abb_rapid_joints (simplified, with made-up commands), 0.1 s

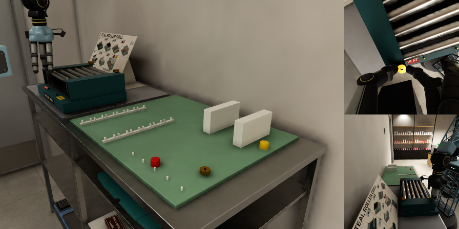R joints -50 34 -25 119 30 31 137, 558 285 162, 3 4 -100, -69 -72 -5, 17, tips 0 -21 175, 30 105 171, 0 20 177, -30 105 172. Torso joints 672. Base. Camera -227 -853 384, 81 47 -36, 50 -86 0
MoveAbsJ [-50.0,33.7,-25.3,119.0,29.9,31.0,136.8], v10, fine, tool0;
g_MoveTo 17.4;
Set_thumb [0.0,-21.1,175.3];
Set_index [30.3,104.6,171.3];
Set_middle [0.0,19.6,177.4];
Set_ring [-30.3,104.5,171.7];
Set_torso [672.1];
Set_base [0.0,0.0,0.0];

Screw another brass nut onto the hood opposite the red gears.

MoveAbsJ [-51.3,34.2,-26.7,118.9,30.6,31.3,140.4], v60, fine, tool0;
g_MoveTo 2.3;
Set_thumb [0.0,5.9,162.5];
Set_index [30.3,97.1,174.9];
Set_middle [0.0,-20.5,154.9];
Set_ring [-30.3,98.6,174.8];
